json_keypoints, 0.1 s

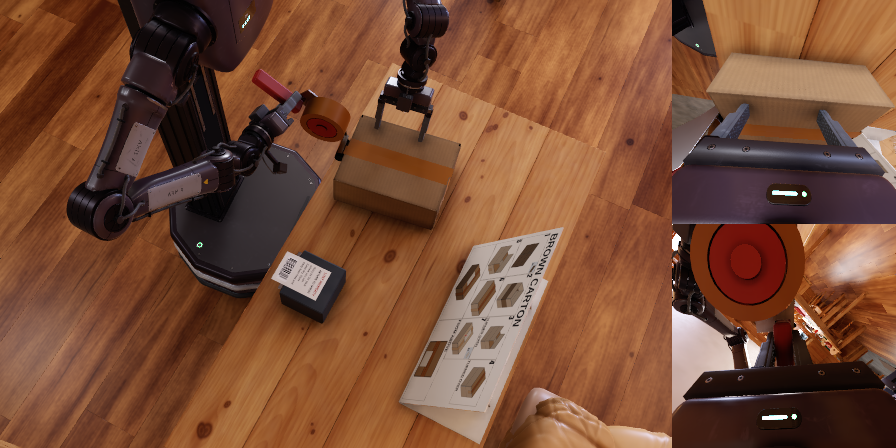R 212 -19 222, 15 97 -16, -63 -3 -78, 22. L 455 62 120, 2 -43 -90, 100 5 0, 99. Base. Camera 665 -877 1624, -16 39 -91, 93 38 0
{"right": {"points": [193.4, -135.5, 241.1, 224.8, -17.9, 238.0, 198.6, -19.2, 205.4]}, "left": {"points": [452.2, 112.9, 228.1, 514.0, 64.7, 119.6, 395.5, 58.7, 119.6]}, "base": [0.0, 0.0, 0.000]}

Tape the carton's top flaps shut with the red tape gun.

{"right": {"points": [195.5, -135.9, 235.6, 220.7, -18.7, 225.1, 208.7, -19.2, 209.1]}, "left": {"points": [451.1, 112.9, 223.5, 511.7, 64.6, 114.3, 393.0, 59.6, 115.4]}, "base": [-0.1, 0.1, 0.000]}
